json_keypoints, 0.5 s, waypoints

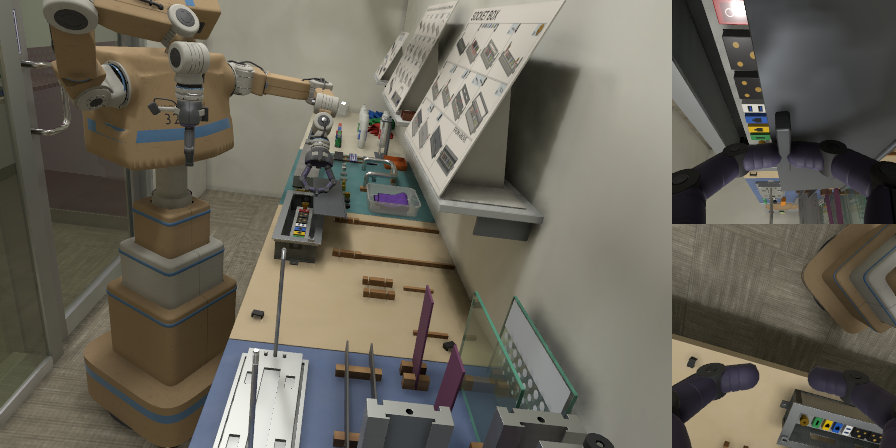R 345 -238 281, 1 -1 -100, -71 70 -1, 33, tips 0 -25 130, 0 24 131. L 438 196 122, 32 -49 -81, 83 55 -1, 3, tips 0 10 129, 0 -9 130. Base. Camera 1141 -976 627, -43 81 -40, 85 51 12
{"right": {"points": [344.4, -237.1, 401.2, 363.8, -256.4, 281.4, 326.5, -219.3, 280.9], "thumb": [0.0, -25.1, 130.5], "index": [0.0, 24.1, 130.8]}, "left": {"points": [399.7, 255.3, 218.6, 447.4, 202.2, 121.5, 428.5, 189.7, 121.7], "thumb": [0.0, 10.1, 129.4], "index": [0.0, -9.2, 129.6]}, "base": [0.0, 0.0, 0.000]}

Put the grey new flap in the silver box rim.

{"right": {"points": [344.7, -237.1, 401.0, 364.1, -256.4, 281.2, 326.7, -219.4, 280.8], "thumb": [0.0, -24.8, 130.6], "index": [0.0, 23.7, 130.8]}, "left": {"points": [393.5, 242.7, 227.9, 440.1, 188.6, 130.9, 423.3, 177.7, 131.0], "thumb": [0.0, -4.8, 118.3], "index": [0.0, 12.8, 113.6]}, "base": [0.3, 0.0, 0.000]}
